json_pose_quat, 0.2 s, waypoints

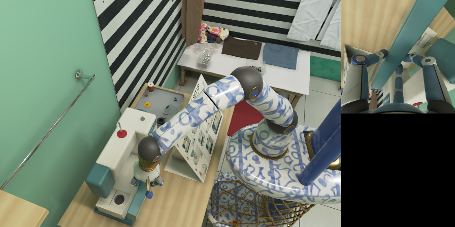R 546 257 227, 17 -6 -98, 95 -23 18, 30, tips 0 -34 147, 14 11 143, -14 11 143. Base. Camera 391 650 1102, 9 -63 -77, -99 -13 -1
{"arm": {"position": [0.546, 0.257, 0.227], "rotation": [0.079, 0.784, 0.614, 0.049], "gripper": 0.030, "thumb": [0.000, -0.034, 0.147], "index": [0.014, 0.011, 0.143], "middle": [-0.014, 0.011, 0.143]}, "base": [0.000, 0.000, 0.000]}

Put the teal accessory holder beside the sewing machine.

{"arm": {"position": [0.546, 0.259, 0.163], "rotation": [0.051, 0.786, 0.615, 0.029], "gripper": 0.015, "thumb": [0.000, -0.013, 0.139], "index": [0.015, -0.001, 0.141], "middle": [-0.015, -0.002, 0.141]}}
